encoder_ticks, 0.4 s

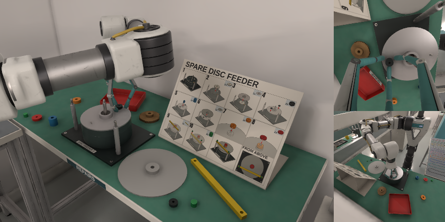R joints 98 31 -99 87 -85 84 95, 547 -61 100, -1 0 -100, -77 63 0, 33, tips 0 -23 200, 20 11 200, -20 11 200. Torso joints 367. Base. Camera -64 -774 627, 67 54 -51, 62 -78 0
3160,2395,918,3042,1086,3007,3134,33,0,-23,200,20,11,200,-20,11,200,367,0,0,2048

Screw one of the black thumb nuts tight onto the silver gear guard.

3149,2397,934,3046,1070,3014,2452,33,0,-24,200,20,11,200,-20,12,200,368,0,0,2048
